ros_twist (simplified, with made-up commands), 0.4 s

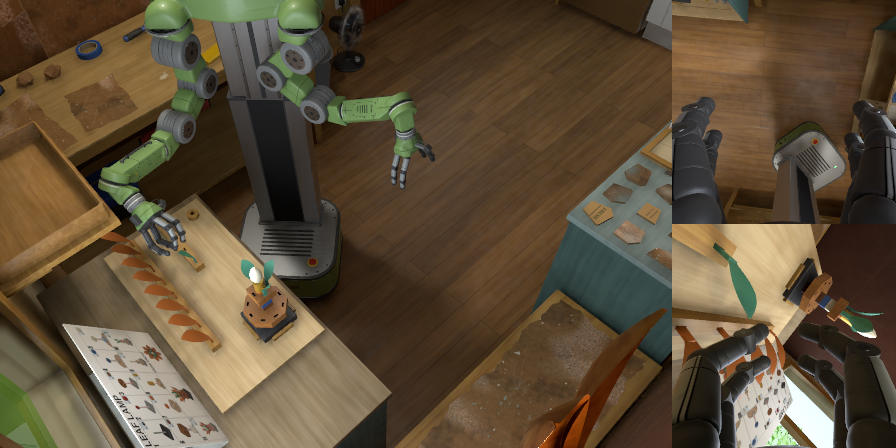R 602 -157 176, 51 69 -52, -18 68 71, 27, tips 18 -22 147, 18 22 146, -18 22 147, -18 -22 146. L 237 534 119, 9 18 -98, 77 -64 -5, 126, tips 18 74 147, 18 -74 147, -18 -74 147, -18 74 147. Base. Camera 1525 479 1540, -59 -10 -80, -8 99 -6

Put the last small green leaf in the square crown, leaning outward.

right_twist: {linear: {x: 0.004, y: -0.026, z: -0.063}, angular: {x: 0.08, y: -0.36, z: 0.56}}
right_gripper: {position: 0.027}
right_thumb: {thumb_x: 0.000, thumb_y: 0.000, thumb_z: 0.000}
right_index: {index_x: 0.000, index_y: 0.000, index_z: 0.000}
right_middle: {middle_x: 0.000, middle_y: 0.000, middle_z: 0.000}
right_ring: {ring_x: 0.000, ring_y: 0.000, ring_z: 0.000}
left_twist: {linear: {x: 0.000, y: 0.000, z: 0.000}, angular: {x: 0.00, y: 0.00, z: 0.00}}
left_gripper: {position: 0.126}
left_thumb: {thumb_x: 0.000, thumb_y: 0.000, thumb_z: 0.000}
left_index: {index_x: 0.000, index_y: 0.000, index_z: 0.000}
left_middle: {middle_x: 0.000, middle_y: 0.000, middle_z: 0.000}
left_ring: {ring_x: 0.000, ring_y: 0.000, ring_z: 0.000}
cmd_vel: {linear: {x: 0.000, y: 0.000}, angular: {z: 0.000}}
